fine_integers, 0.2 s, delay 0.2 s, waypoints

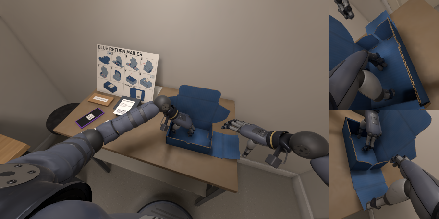R 459 -192 103, 7 8 -99, 65 75 11, 96, tips 28 -3 125, 22 129 107, 4 127 110, -12 130 105, -31 124 84. L 493 41 17, 1 0 -100, -19 98 0, 57, tips 16 -9 124, 24 -82 125, 6 -80 125, -10 -41 61, -21 -40 55. Base. Head 17 49. Camera 120 22 614, 63 20 -75, 30 -96 0
45939,-19210,10287,10891,29040,1552,9600,2801,-344,12494,2154,12946,10694,407,12664,10998,-1242,13041,10478,-3083,12431,8433,49309,4109,1686,-2925,31159,37,5676,1553,-905,12435,2382,-8184,12476,635,-7979,12470,-959,-4090,6109,-2118,-3993,5545,0,0,0,3009,8517

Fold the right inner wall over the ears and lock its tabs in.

46722,-21061,10487,6437,30525,2299,9600,2794,-356,12491,2150,13106,10749,400,12705,10970,-1245,13057,10467,-3039,12424,8414,49126,4409,-51,-2911,31246,18,5469,1553,-1205,12435,2390,-8210,12562,594,-8119,12552,-957,-4090,6370,-2118,-3993,5745,-4,-2,5,2912,8461
